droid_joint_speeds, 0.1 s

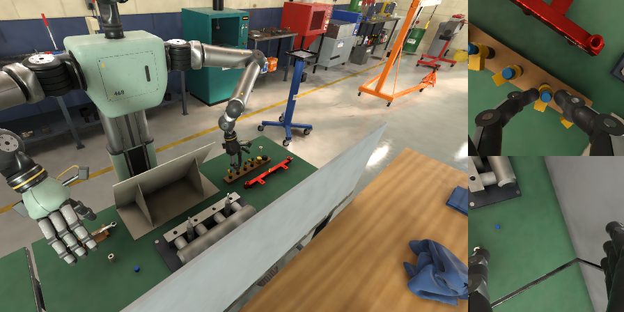R joints 82 69 -64 110 -78 -1 142, 578 -316 351, 42 27 -87, 90 -26 36, 126, tips 0 -75 145, 23 74 147, 0 74 147, -23 74 147. L joints 85 68 -122 129 -58 -42 -98, 382 343 79, 27 14 -95, 48 -88 1, 16, tips 0 18 145, 23 -102 129, 0 -15 147, -23 -102 129. Torso joints 876. Base. Camera 1022 -284 833, -58 54 -61, 65 76 5

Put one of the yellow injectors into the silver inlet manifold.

[0.00, 0.00, 0.00, 0.00, 0.00, 0.00, 0.00, 0.00, 0.000, 0.000, 0.000, 0.000, 0.000, 0.000, 0.000, 0.000, 0.000, 0.000, 0.000, 0.000, 0.00, 0.00, 0.00, 0.00, 0.00, 0.00, 0.00, 0.94, 0.000, -0.010, 0.000, 0.000, 0.000, 0.000, 0.000, 0.014, 0.000, 0.000, 0.000, 0.000, 0.000, 0.000, 0.000, 0.00]
